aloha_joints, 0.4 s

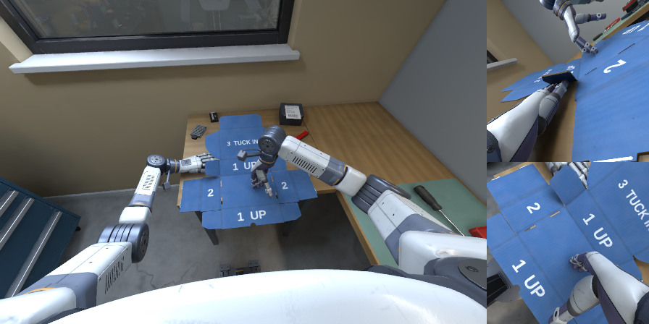R joints 44 31 -57 98 59 -98 35, 434 -119 913, -64 -12 -76, 70 31 -64, 96, tips 15 -12 123, 21 108 123, 4 103 126, -13 103 123, -28 104 102. L joints 33 10 -7 47 77 -75 -94, 602 115 818, 9 -43 -90, -21 87 -44, 28, tips 55 -104 75, 26 -141 100, 4 -153 102, -18 -145 97, -40 -122 85. Torso joints 798. Base. Head -7 52. Camera 122 -8 1503, 61 -7 -79, -12 -99 0
[0.569, 0.170, -0.122, 0.814, 1.348, -1.305, -1.645, 0.30, 0.055, -0.104, 0.075, 0.026, -0.141, 0.100, 0.004, -0.153, 0.102, -0.018, -0.145, 0.097, -0.040, -0.122, 0.085, 0.765, 0.537, -0.997, 1.710, 1.038, -1.705, 0.611, 1.00, 0.015, -0.012, 0.123, 0.021, 0.108, 0.123, 0.004, 0.103, 0.126, -0.013, 0.103, 0.123, -0.028, 0.104, 0.102, 0.798, 0.000, 0.000, 0.000, -0.117, 0.909]

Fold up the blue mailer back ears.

[0.396, 0.220, -0.081, 1.116, 1.282, -1.225, -1.301, 0.32, 0.057, -0.104, 0.073, 0.029, -0.147, 0.091, 0.005, -0.153, 0.102, -0.018, -0.144, 0.098, -0.040, -0.122, 0.085, 0.756, 0.528, -1.001, 1.663, 1.060, -1.701, 0.585, 1.00, 0.015, -0.012, 0.123, 0.021, 0.107, 0.123, 0.002, 0.122, 0.121, -0.013, 0.122, 0.116, -0.028, 0.104, 0.102, 0.797, 0.000, 0.000, 0.000, -0.117, 0.908]
